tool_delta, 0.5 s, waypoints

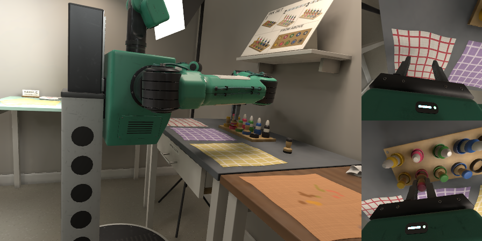R 303 162 1217, -1 100 0, 33 0 -94, 21. L 78 121 1392, 0 100 0, 32 0 -95, 59. Base. Camera 1040, 1 17 99, 100 -8 0

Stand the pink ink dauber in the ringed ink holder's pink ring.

R502500513500500500497 L500500500
